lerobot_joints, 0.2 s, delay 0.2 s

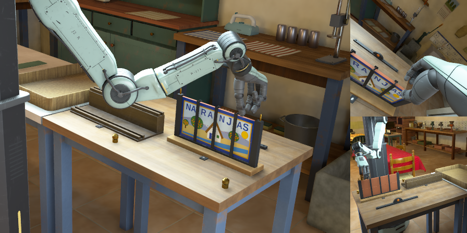R joints 53 30 90 22 -85 -36, 546 -463 205, 4 -7 -100, 97 -22 6, 28, tips 20 33 148, 30 79 150, 8 79 150, -14 48 80. Torso joints 712. Base. Camera -867 -949 718, 83 44 -35, 49 -87 7
{"j1.pos": 52.8, "j2.pos": 29.7, "j3.pos": 90.0, "j4.pos": 22.4, "j5.pos": -85.4, "j6.pos": -35.8, "grip.pos": 24, "thumb_x.pos": 19.8, "thumb_y.pos": 32.6, "thumb_z.pos": 148.4, "index_x.pos": 30.4, "index_y.pos": 79.4, "index_z.pos": 149.9, "middle_x.pos": 8.1, "middle_y.pos": 79.5, "middle_z.pos": 149.7, "ring_x.pos": -13.5, "ring_y.pos": 48.1, "ring_z.pos": 79.5, "t1.pos": 711.5, "forward.pos": 0.0, "left.pos": 0.0, "turn_left.pos": 0.0}

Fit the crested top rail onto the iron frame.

{"j1.pos": 46.6, "j2.pos": 31.9, "j3.pos": 88.8, "j4.pos": 19.6, "j5.pos": -84.9, "j6.pos": -30.2, "grip.pos": 27, "thumb_x.pos": 19.9, "thumb_y.pos": 31.1, "thumb_z.pos": 148.3, "index_x.pos": 30.4, "index_y.pos": 80.8, "index_z.pos": 149.9, "middle_x.pos": 8.1, "middle_y.pos": 80.9, "middle_z.pos": 149.7, "ring_x.pos": -13.5, "ring_y.pos": 48.3, "ring_z.pos": 79.3, "t1.pos": 711.5, "forward.pos": 0.0, "left.pos": 0.0, "turn_left.pos": 0.0}
